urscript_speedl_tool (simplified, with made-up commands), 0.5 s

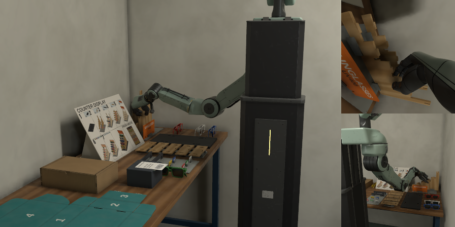R -168 539 2505, 17 67 72, -96 -5 27, 17, tips 20 39 149, 31 74 150, 8 75 150, -13 48 80. Base. Camera 656, 0 21 98, 100 1 0

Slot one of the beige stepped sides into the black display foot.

speedl(in_tool([0.000, 0.000, 0.000, 0.00, 0.00, 0.00]), a=5)
rq_move(255)
set_thumb([0.000, 0.012, 0.000])
set_index([0.000, -0.012, 0.000])
set_middle([0.000, -0.013, 0.000])
set_ring([0.000, 0.000, 0.000])
set_base([0.000, 0.000, 0.000])
